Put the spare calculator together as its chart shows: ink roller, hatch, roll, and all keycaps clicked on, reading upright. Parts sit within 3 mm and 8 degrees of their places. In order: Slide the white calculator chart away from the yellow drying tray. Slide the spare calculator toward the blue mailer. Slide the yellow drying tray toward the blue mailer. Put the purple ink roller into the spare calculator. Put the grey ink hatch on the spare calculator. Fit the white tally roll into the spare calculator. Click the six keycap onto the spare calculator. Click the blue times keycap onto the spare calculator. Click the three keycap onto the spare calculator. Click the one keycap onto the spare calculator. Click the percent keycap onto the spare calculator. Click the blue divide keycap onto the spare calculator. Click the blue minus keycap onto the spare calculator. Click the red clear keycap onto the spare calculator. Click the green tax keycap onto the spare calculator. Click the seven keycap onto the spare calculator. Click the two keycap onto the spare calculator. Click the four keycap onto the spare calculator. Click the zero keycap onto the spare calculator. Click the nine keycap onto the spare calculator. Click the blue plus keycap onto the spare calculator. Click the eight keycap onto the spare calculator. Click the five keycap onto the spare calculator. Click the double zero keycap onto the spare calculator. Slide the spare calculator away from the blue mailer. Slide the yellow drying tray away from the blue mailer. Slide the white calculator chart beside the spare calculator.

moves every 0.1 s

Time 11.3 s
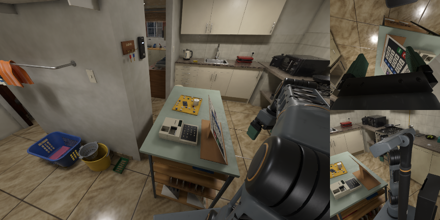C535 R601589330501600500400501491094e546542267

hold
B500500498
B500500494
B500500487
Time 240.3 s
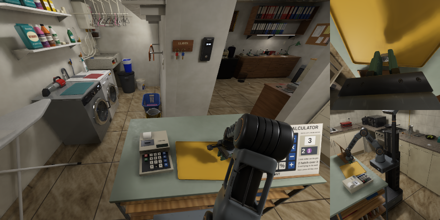C535 R586662354500600500471500596018e561555300

R437489491500474500500
R435492490500473500500
R435494490499472501500
R435495491499472501500
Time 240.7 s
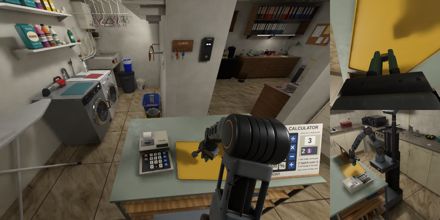C535 R559659350501600500435501576018e548549293

R435496491500473501500
R435497491500473501500
R435498491500473501500
R435499491499473501500
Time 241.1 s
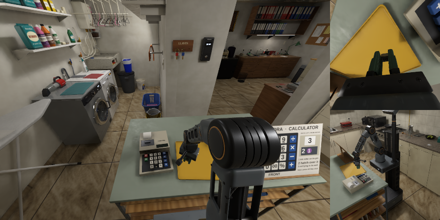C535 R531657346501600500411501545018e538547288

R435500490499473501500
R435501491500473501500
R435503491500473501500
R440504492500474501500
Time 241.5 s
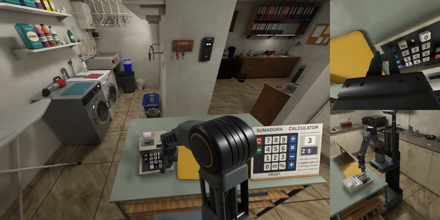C535 R504658341501600500400501507018e529547288

R448505493500478501500
R461506495500484501500
R476507497499490501500
R488506499500495501500
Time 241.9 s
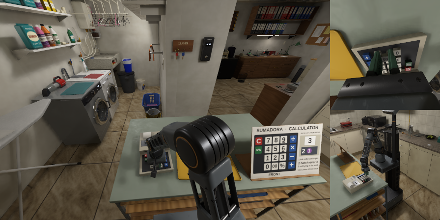C535 R489661339500600500401500486018e521550290

R495503500
R499501500500499500500
R500500500
hold
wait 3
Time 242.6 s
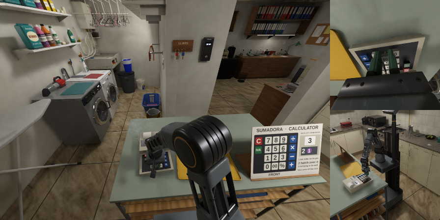C535 R489661339500600500401500485018e521550290

R500503500
R500506500
R500506500501501500500
R500505500
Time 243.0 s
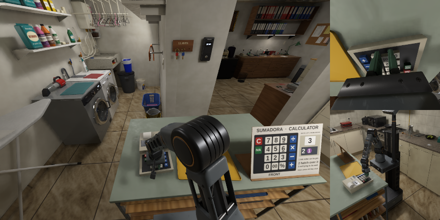C535 R489663339500600501401500485018e520551291

hold
hold
hold
R500500500500499500510
R500500500500499500505
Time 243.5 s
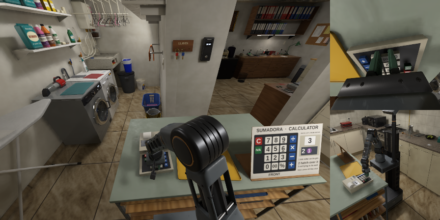C535 R488664339500600501401500485018e520551292

hold
hold
hold
hold
hold
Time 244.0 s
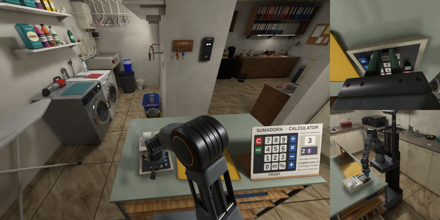C535 R488664339500600501401500485023e520551292

R500498500
R500496500
R500496500
hold
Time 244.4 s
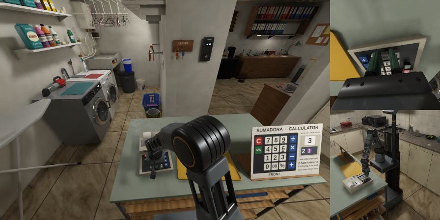C535 R488662339500600501401500485023e520551291

hold
hold
R500500500500500500477
hold
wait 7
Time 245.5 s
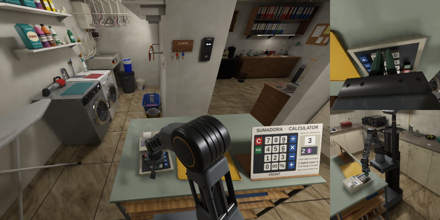C535 R488662339500600501401500485005e520551291

hold
hold
hold
R500502500
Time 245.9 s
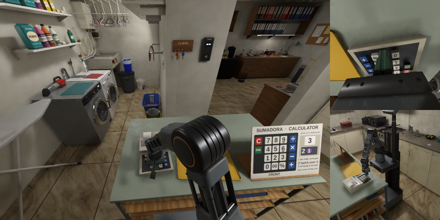C535 R488662339500600501401500485000e520551291

R500505500
R501507500
R501508500
R501509500
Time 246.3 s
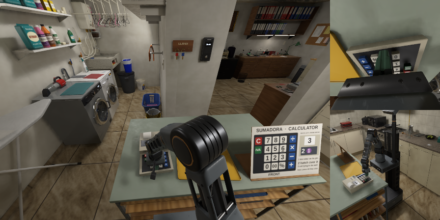C535 R488664340500600501401500485000e519551292

R501509500499501500500
hold
hold
hold
R500500500499500499540
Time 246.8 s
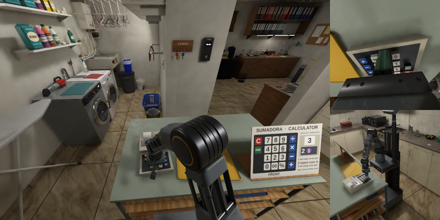C535 R488664340499600501401500485000e519551292

R500492499499498499540
R501487498500487500540
R501487496500475501540
R501491495500463500540
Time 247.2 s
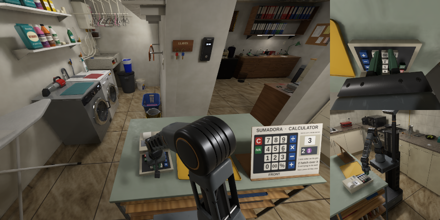C535 R489659338499600500408500461023e521549289

R501494494500455500540
R501497493500452500540
R501498493500451500534
R501499493499451500500
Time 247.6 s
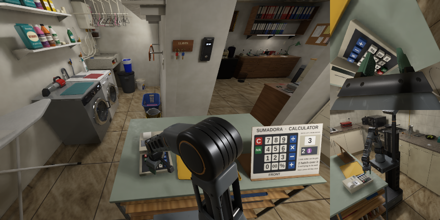C535 R489658335500600501457500410059e523548286

R501500493499451500500
R501500494500451501500
R501500494500451501500
R502501493500451500500
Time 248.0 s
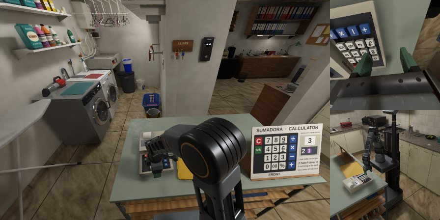C535 R490658332499600500528500404070e523547285

R501503493500451500500
R501503493500451500500
R501503493500451500500
R501504493500451500500
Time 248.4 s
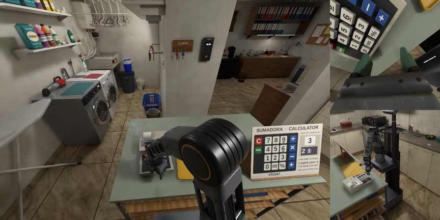C535 R490659329500600500585500447070e523547284

R501505493500452500500
R502506494500456501500
R502507495500463501500
R501508497500474500500
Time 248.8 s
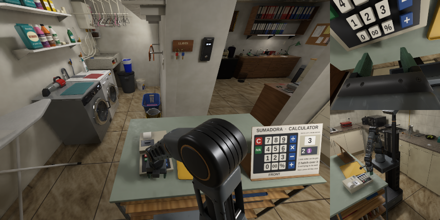C535 R490662327500600500600500505070e523547284

R500508498500484500500
R500505499500493500500
R500501499500498500500
hold
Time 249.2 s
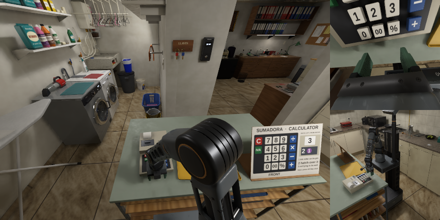C535 R490664326500600500599500515070e522548285

hold
hold
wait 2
R499506502
R499512503
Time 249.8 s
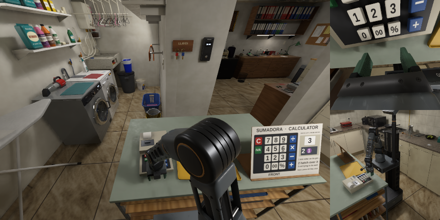C535 R490665327500600500599500515070e521548286

R499513503
R499512503
R500513503
R500514504
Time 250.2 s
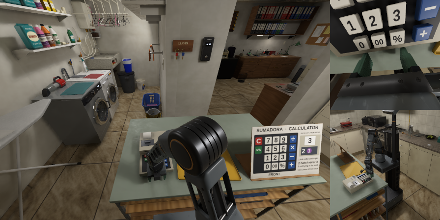C535 R490670328500600500599500515070e518551290

R500509502
hold
R500500500
hold
hold
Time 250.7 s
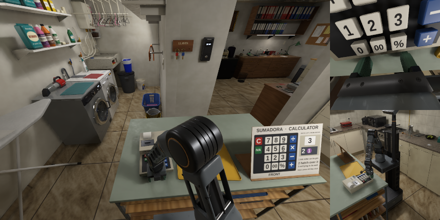C535 R490673329500600500599500515070e517552292

R500500502
R500500505
R499500509
R499500513
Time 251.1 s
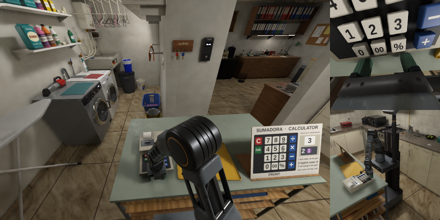C535 R490673330500600499599500515070e517552293

R498500520501501500500
R496501526
R495501532502502501500
R500502501499500499500 B500500500
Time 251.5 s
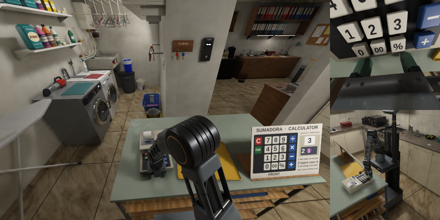C535 R490673333501600499599500515071e517553295

hold
hold
hold
R500501501
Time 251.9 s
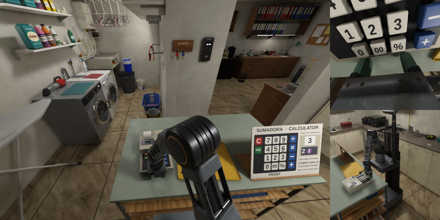C535 R490673332501600498599500515070e517553294

hold
R500501503501500500500
R500501505502500500500
R500501509502500500500
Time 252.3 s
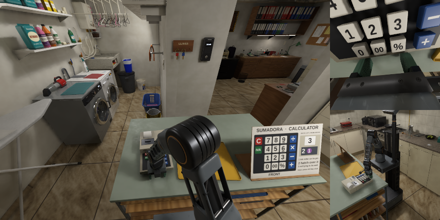C535 R490673333500600500599500515070e517553295

R499501513
R498501516
R498501518
R497501520502501500500
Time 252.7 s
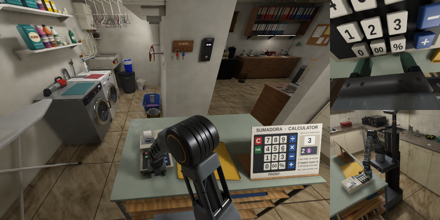C535 R490673335500600499599500516071e517554296

R497501522
R497501524502502500500
R496501526
R496501527501503500500
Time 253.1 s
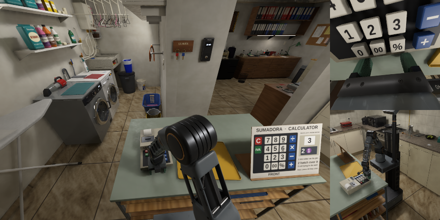C535 R490673339500600499599500516071e516555298

R496501527
R496501527
R496501531502504500500
R500501502499500500500
